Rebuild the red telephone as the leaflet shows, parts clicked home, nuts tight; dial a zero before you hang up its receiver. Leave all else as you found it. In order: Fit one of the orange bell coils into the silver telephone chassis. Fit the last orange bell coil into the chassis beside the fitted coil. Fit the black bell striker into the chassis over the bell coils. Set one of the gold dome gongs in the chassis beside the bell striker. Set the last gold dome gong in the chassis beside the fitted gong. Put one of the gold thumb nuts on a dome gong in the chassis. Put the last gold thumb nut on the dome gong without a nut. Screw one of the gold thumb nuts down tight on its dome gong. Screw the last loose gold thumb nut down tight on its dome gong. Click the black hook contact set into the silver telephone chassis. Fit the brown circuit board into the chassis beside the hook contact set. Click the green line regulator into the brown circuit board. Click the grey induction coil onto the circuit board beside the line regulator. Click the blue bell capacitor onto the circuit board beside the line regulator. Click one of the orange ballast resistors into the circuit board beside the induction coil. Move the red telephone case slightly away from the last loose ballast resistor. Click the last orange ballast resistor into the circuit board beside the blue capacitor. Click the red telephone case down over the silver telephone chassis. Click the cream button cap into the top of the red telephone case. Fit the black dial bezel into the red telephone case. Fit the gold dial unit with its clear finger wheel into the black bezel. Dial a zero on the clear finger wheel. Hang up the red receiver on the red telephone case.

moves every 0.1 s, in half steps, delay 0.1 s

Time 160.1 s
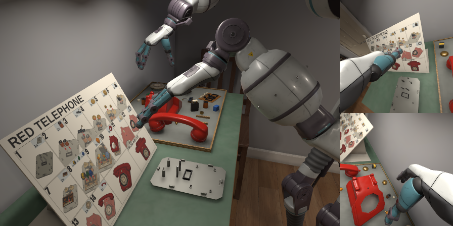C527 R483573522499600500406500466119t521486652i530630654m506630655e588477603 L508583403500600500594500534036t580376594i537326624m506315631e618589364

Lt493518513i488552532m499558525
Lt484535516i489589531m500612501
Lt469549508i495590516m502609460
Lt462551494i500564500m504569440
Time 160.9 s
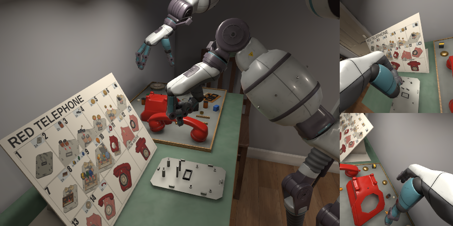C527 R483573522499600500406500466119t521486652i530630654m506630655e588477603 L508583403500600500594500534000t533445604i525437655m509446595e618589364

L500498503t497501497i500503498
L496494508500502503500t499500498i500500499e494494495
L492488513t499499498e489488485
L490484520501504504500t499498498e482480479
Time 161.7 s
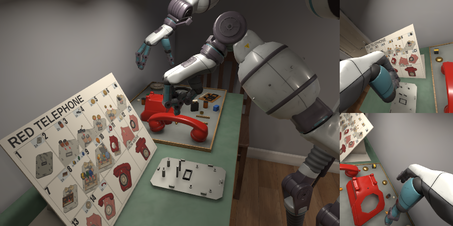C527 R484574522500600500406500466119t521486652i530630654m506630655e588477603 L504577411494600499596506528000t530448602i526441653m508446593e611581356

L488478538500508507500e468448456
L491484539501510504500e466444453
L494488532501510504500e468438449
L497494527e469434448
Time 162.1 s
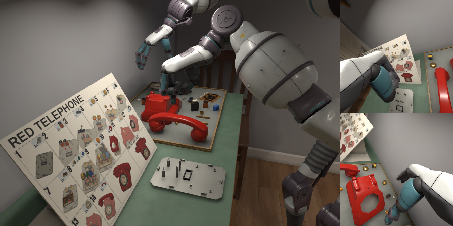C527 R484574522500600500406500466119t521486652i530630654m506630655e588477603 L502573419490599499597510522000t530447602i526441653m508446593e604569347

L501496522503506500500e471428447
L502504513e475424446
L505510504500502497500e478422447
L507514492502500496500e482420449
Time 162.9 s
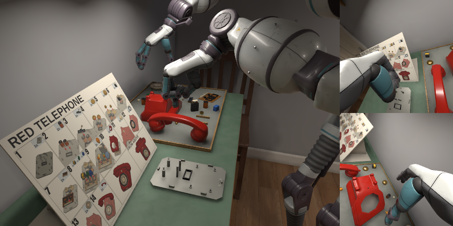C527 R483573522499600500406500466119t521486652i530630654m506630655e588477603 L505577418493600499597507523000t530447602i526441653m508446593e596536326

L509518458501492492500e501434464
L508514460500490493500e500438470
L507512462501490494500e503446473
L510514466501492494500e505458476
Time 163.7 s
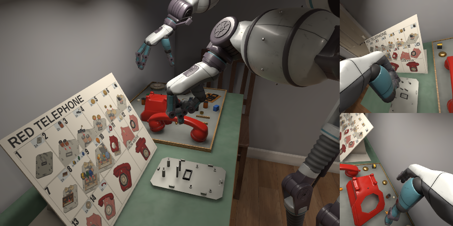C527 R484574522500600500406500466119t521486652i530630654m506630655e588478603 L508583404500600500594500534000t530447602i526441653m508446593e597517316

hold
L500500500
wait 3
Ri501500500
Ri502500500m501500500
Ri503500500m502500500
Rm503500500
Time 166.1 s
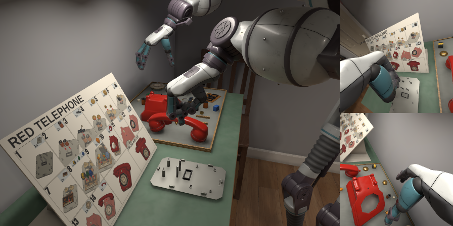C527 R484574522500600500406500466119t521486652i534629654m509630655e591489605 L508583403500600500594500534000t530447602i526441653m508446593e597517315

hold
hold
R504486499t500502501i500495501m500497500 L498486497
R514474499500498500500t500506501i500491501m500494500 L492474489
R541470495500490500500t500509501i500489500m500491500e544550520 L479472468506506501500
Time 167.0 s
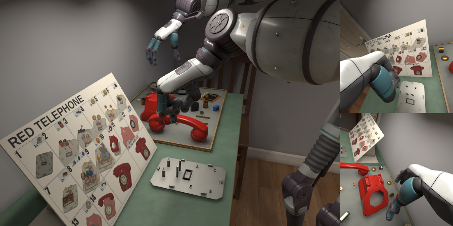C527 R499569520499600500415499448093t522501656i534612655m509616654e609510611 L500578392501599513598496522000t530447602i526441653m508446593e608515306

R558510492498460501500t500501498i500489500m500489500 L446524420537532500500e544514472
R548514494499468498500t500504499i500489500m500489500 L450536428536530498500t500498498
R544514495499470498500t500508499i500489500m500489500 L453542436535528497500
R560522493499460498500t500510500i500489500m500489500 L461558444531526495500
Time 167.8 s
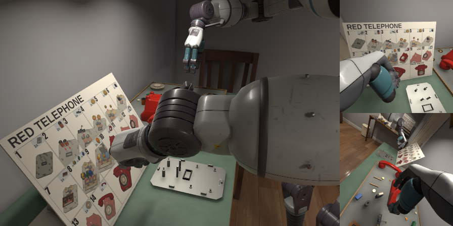C527 R529579517498600498469498405052t522518653i534590655m509591655e624524612 L484597369518584551598491481000t530447601i526441653m508446593e609533311

R558584495499456498500t500501500m500498500e497500500 L498530497
R538580497499472498500t501512498i499492499m500492498e493496500 L499520498
R519566499t500501500i500499500m500499500 L499512498
R509546498t500504500i500501500 L500508500
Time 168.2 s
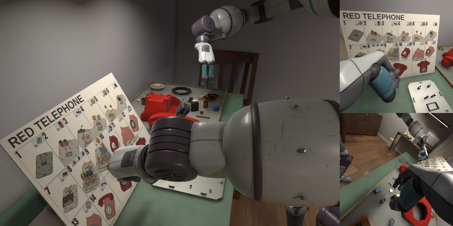C527 R540595515498600497496497400036t522528653i533584654m509585654e624524612 L483603368518584551598491480000t530447601i526441653m508446593e608536313

R506532501
R501520502
R500512500
R500506500
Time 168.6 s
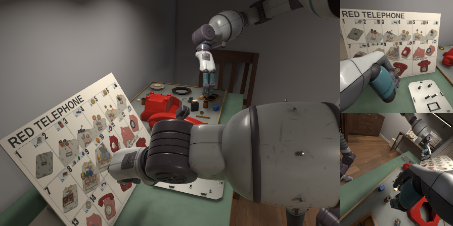C527 R541602516499600497496497400038t522529653i533587655m509587654e623524612 L483604368518584551598491480000t530447601i526441653m508446593e608536313

hold
hold
hold
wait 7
R502514499
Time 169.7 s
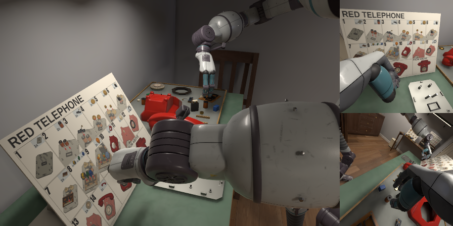C527 R541602516499600497496497400038t522529653i534587655m509587654e623524612 L484604368518584551598491480000t530447601i526441653m508446593e608536313

R502530499
R501544502500500497500
R500550503e482494499
R500544500
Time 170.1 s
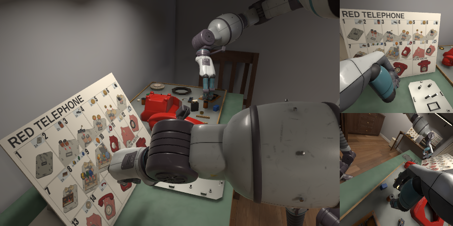C527 R541609516500600497496497400038t522529653i533587655m509587654e620524611 L484604368518584551598491480000t530447601i526441653m508446593e608536313

R500532500
R500520500
R503514500
R500508500
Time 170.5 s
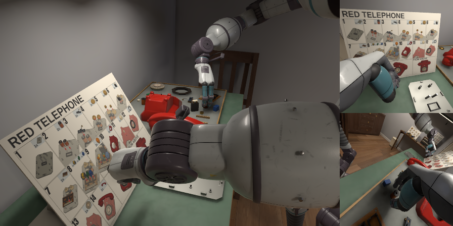C527 R541616516500600497496497400038t522529653i533587655m509587654e619525611 L483604368518584551598491480000t530447601i526441653m508446593e608536313

hold
hold
Rt499501500i500499500m500498500
Rt499504500i500495500m500495500
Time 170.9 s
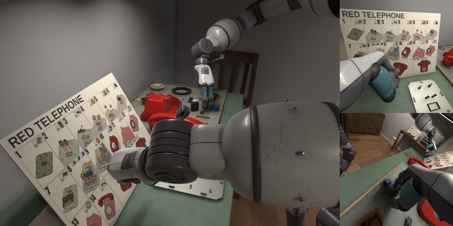C527 R541616516500600497496497400038t522529653i533587655m509587654e619525611 L483604368518584551598491480000t530447601i526441653m508446593e608536313

hold
Rt500504500i500495500m500495500
Rt500504500i500495500m500495500
Rt500504500i500495500m500495500
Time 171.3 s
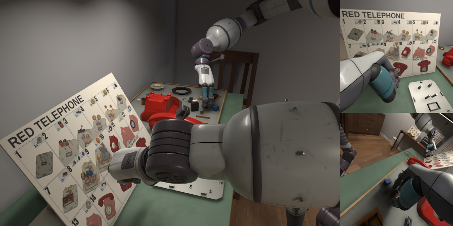C527 R541616516500600497496497400027t521534653i534581655m509580654e619525611 L484604368518584551598491480000t530447601i526441653m508446593e608536313

Rt500504500i500495500m500495500
Rt500504500i500495500m500495500
Rt500504500i500495500m500495500
Rt500504500i500495500m500495500
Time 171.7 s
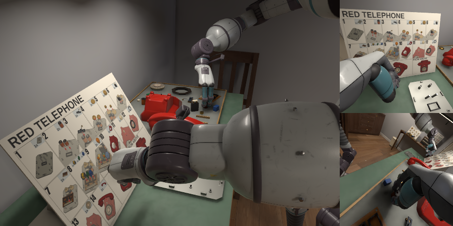C527 R541616516500600497496497400016t521538653i534575655m509575655e619525611 L484604368518584551598491480000t530447601i526441653m508446593e608536313

Rt500499500i500495500m501500500
Rt500503499i500499499m500499499
Rt501507498i499499499m500497498
Rt501510498i499499499m500496498
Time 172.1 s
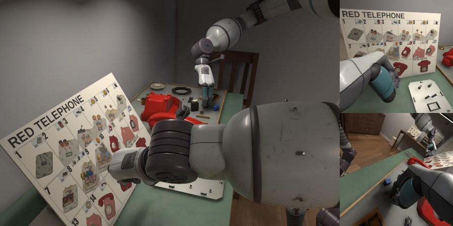C527 R541616516500600497496497400015t521538653i534573654m509574655e619525611 L484604368518584551598491480000t530447601i526441653m508446593e608536313

Rt501507499
hold
Ri500497499
Rt500506498
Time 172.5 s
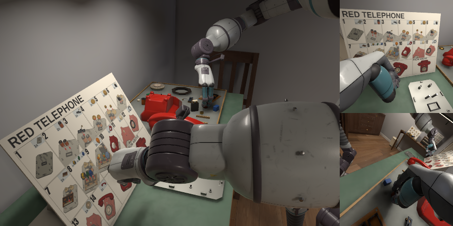C527 R541616516500600497496497400014t522539653i533573654m509574654e619525611 L484604368518584551598491480000t530447601i526441653m508446593e608536313

hold
hold
Rt500507498m499496498e506510498
Re520536493
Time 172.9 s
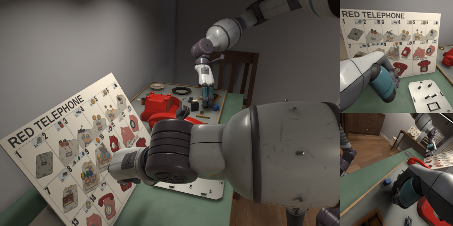C527 R541616516500600497496497400013t522539653i534572654m509574654e620526610 L483604368518584551598491480000t530447601i526441653m508446593e608536313

Rt501507498e531556488
Rm500496499e533562484
Ri499497499e531560482
Re531564478
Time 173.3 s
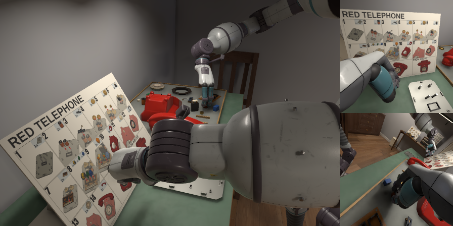C527 R541616516500600497496497400013t521540653i534573654m509573654e626538607 L483604368518584551598491480000t530447601i526441653m508446593e608536313

Re531564475
R499498498e525560474
Rt501507498e514538482
Rt501508498i499496499m500496498
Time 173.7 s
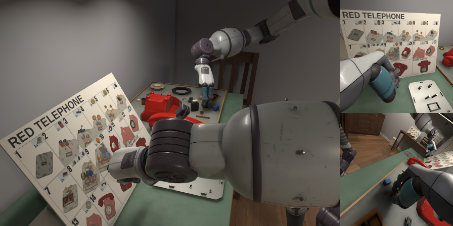C527 R541617516501600497496497400013t522540653i534573654m509573654e632550602 L484604368518584551598491480000t530447601i526441653m508446593e608536313

L499496498
hold
hold
hold
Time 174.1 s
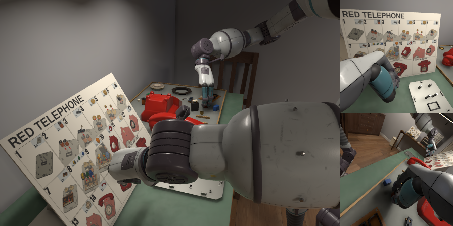C527 R541616516500600497496497400012t522540653i533573654m509573654e632550602 L484604368518584551598491480000t530447601i526441653m508446593e608536313

R500490500
R500480500
R499468498
R500456493
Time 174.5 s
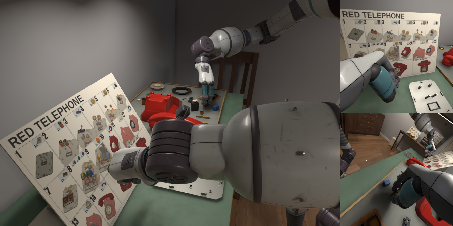C527 R541613515500600497496497400012t522540653i533573654m509573654e631549603 L484604368518584551598491480000t530447601i526441653m508446593e608536313

R494440475500498500500
R488432457500496500500
R482442441500492500500
R479456434500488500500e419470498
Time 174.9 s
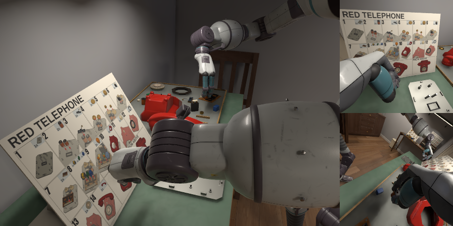C527 R539600507500600498499498400012t522540653i533572654m509573654e622545604 L484604368518584551598491480000t530447601i526441653m508446593e608536313

R478468432500488500500e415468493
R480478435500488500500
R482486439497486500500e443538463
R482490439497486500500e454574444
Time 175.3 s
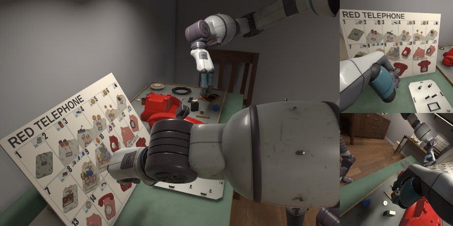C527 R534594493500600498509498400012t521540653i533572654m509573654e606544599 L483604368518584551598491480000t530447601i526441653m508446593e608536313

R480490433497484500500e448572436
R476488423498484501500e436556433
R477494418500482500500e430552425
R473494406500480500500
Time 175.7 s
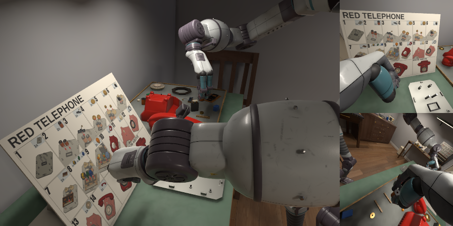C527 R530593477501600498521497402012t522540653i533572654m509573654e593558585 L484604368518584551598491480000t530447601i526441653m508446593e608536313

R467490395498476501500
R466494389498474501500
R466492386500476500500
R467490388500476500500
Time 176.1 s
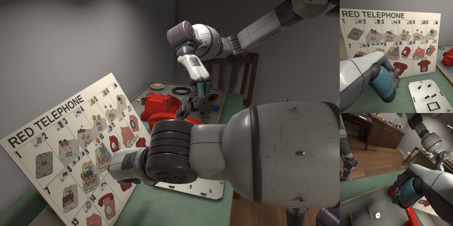C527 R523591453502600497539497408012t522540653i533572654m509573654e575567561 L484604368518584551598491480000t530447601i526441653m508446593e608536313

R467490388498476501500
R467492388498476501500
R467494388501476502500
R466498389501476502500
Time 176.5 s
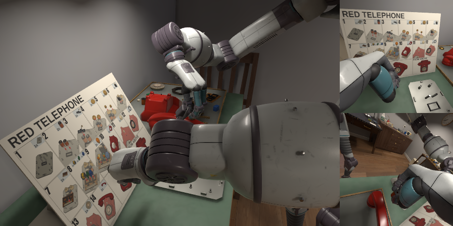C527 R515589429502600498555497417012t522540653i533572654m509573654e559568535 L484604368518584551598491480000t530447601i526441653m508446593e608536313

R466506389498476501500
R469522394498480501500
R473540406500486503500
R480550433
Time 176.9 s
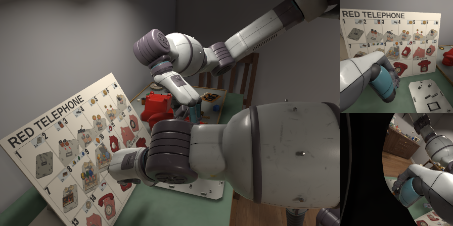C527 R509594406503600498567497426012t521540653i533572654m509573654e551566510 L484604368518584551598491480000t530447601i526441653m508446593e608536313

R488554459
R494546482
R499534496498500501500
R500520500
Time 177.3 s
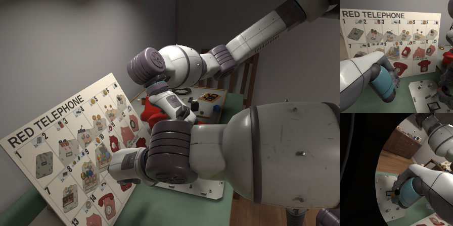C527 R507603400502600498568497427012t522540653i533572654m509573654e551568504 L484604368518584551598491480000t530447601i526441653m508446593e608536313

R501512502
R501506502
hold
R498500501
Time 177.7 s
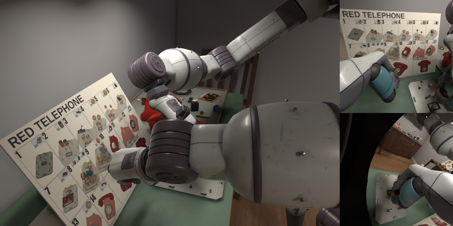C527 R507605400502600498568497427012t522540653i533572654m509573654e552568504 L484604368518584551598491480000t530447601i526441653m508446593e608536313

hold
hold
hold
R499504498502500499500
R497508500500500497500
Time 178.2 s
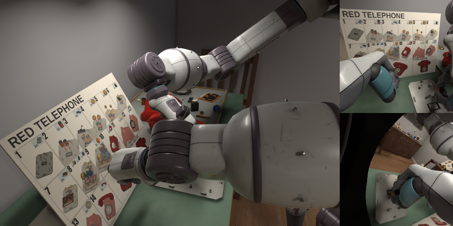C527 R507606400502600498568497427012t522540653i533572654m509573654e552568504 L484604368518584551598491480000t530447601i526441653m508446593e608536313

R497510500500500497500
R500510500
R500516500
R500526500
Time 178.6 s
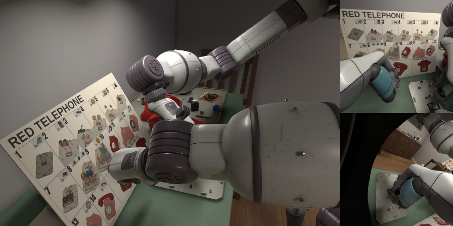C527 R507608400504600499568496427012t522540653i533573654m509573654e552569503 L484604368518584551598491480000t530447601i526441653m508446593e608536313

R500534500
R500534500
R500526500
R500518500
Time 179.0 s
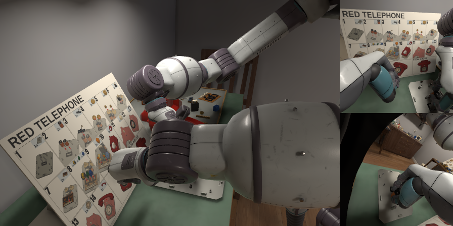C527 R507615400504600499568496427012t522540653i533573654m509573654e554571502 L483604368518584551598491480000t530447601i526441653m508446593e608536313

hold
hold
hold
R500504500
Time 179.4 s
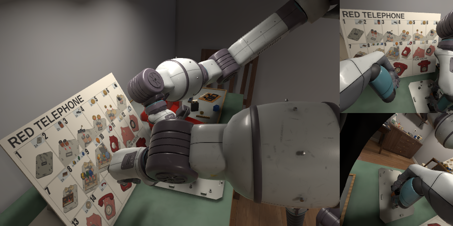C527 R507616400504600499568496427012t522540653i533573654m509573654e554571502 L484604368518584551598491480000t530447601i526441653m508446593e608536313

R500508500
hold
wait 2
Rt501506499i500497499m500497499
Rt500502500i500499500m500499500
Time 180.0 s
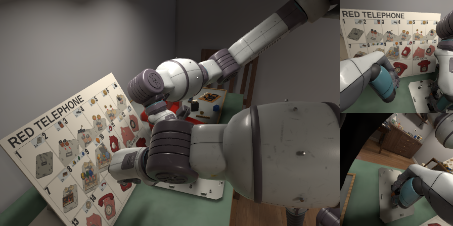C527 R507617400504600498568496427012t522540653i534572654m509573654e554571502 L484604368518584551598491480000t530447601i526441653m508446593e608536313

Rt500499500i500501500m500501500
hold
Rt500499500i500501500m500501500
Rt500499500i500502500m500501500
Rt500498500i500503500m500502500
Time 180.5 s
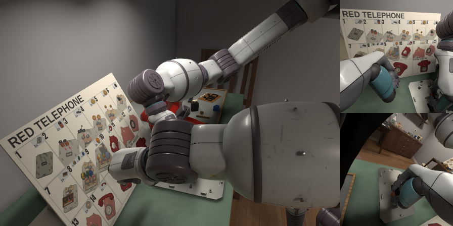C527 R507617400504600498568496427017t521537653i534574654m509575654e554571502 L484604368518584551598491480000t530447601i526441653m508446593e608536313

Rm500502500
Rt500499500m500502500
R500502500t500501500
Rt500502500i500502501
Ri500503501m500499500
hold
R500500500
R500486500
R500466500m500501500
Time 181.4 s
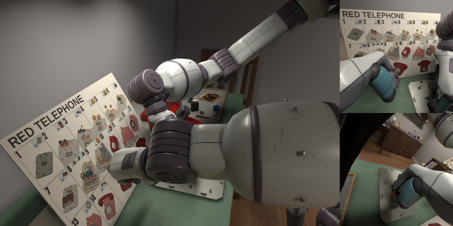C527 R507616400504600499568496427018t521538653i533577655m509576654e554571502 L484604368518584551598491480000t530447601i526441653m508446593e608536313

R498440504t500496500i500505500m500506500
R493426515500502500500t500492500i500509500m500510500
R486426545500508500500t500491500m500510500
R475436578500516500500
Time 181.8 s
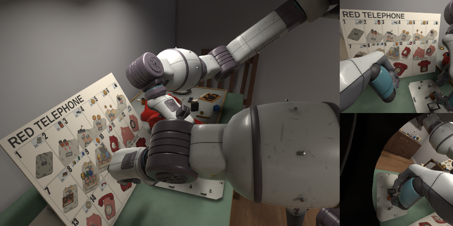C527 R505601405503600499566497425033t521532653i533585655m509585654e551567507 L484604368518584551598491480000t530447601i526441653m508446593e608536313

R467452604499534498500
R463464619499548498500
R461478626502558499500
R461484626500562500500
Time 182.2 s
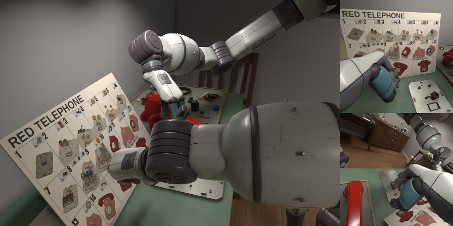C527 R497593429502600498538497408038t521529653i534586655m509587654e557567530 L483604368518584551598491480000t530447601i526441653m508446593e608536313

R461490626500562500500
R461492626500562500500
R460490624501562502500
R461490623501562502500
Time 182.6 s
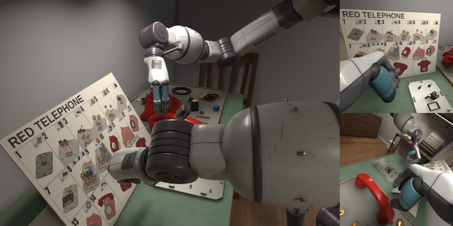C527 R489591456501600497492497400038t521529653i534586655m509587654e568566554 L484604368518584551598491480000t530447601i526441653m508446593e608536313

R461490623501562502500
R462490624500562500500
R461488623501562502500
R460490624503562500500
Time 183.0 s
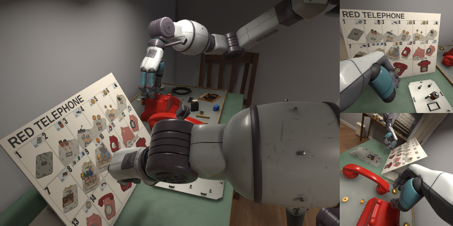C527 R480588483499600497448497415038t521529653i534586655m509587654e580561572 L484604368518584551598491480000t530447601i526441653m508446593e608536313

R460496624503562500500
R461502623501560502500
R462518617501550502500
R463534609503538500500e531500519
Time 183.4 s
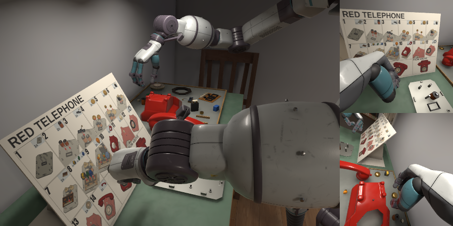C527 R472588509498600498417497445038t521529653i534586655m509587654e589557583 L484604368518584551598491480000t530447601i526441653m508446593e608536313

R473552582503522500500e523510508
R482558550503508500500e518514501
R492552523503502500500
R496534508
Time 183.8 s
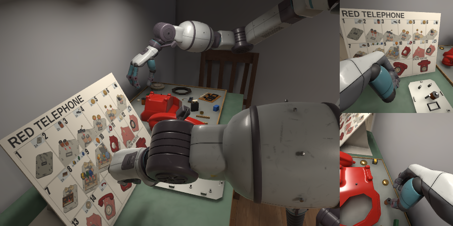C527 R467599522498600499411498454038t521529653i534586655m509587654e593559584 L483604368518584551598491480000t530447601i526441653m508446593e608536313

R501522502
R501514502
R500506500
hold
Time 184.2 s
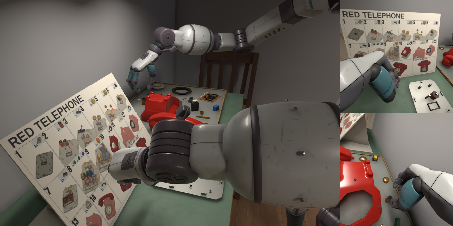C527 R467602523498600499411498454038t521529653i534586655m509587654e594560583 L484604368518584551598491480000t530447601i526441653m508446593e608536313

hold
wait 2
R501514502
R501530502
R501546502498500501500
